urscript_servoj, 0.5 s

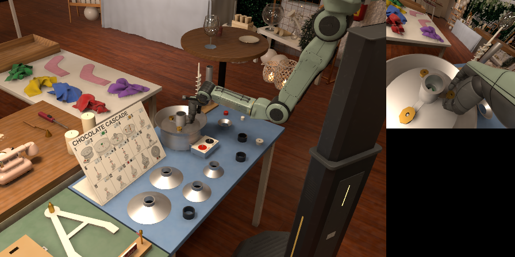R joints -33 12 83 -26 -67 62, 604 261 121, 6 16 -99, 93 -36 0, 16, tips 19 31 148, 21 80 150, 8 52 89, -13 48 80. Torso joints 828. Base. Camera -770 996 1113, 73 -40 -56, -46 -89 3
servoj([-0.5746, 0.2040, 1.4525, -0.4598, -1.1665, 1.0755])
rq_move(220)
set_thumb([0.019, 0.031, 0.148])
set_index([0.021, 0.080, 0.150])
set_middle([0.008, 0.052, 0.089])
set_ring([-0.013, 0.048, 0.080])
set_torso([0.828])
set_base([0.000, 0.000, 0.0000])

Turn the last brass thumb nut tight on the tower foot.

servoj([-0.4819, 0.1628, 1.5048, -0.2352, -1.0353, 0.6658])
set_index([0.020, 0.080, 0.150])
set_ring([-0.013, 0.049, 0.079])
set_base([0.000, 0.000, -0.0002])
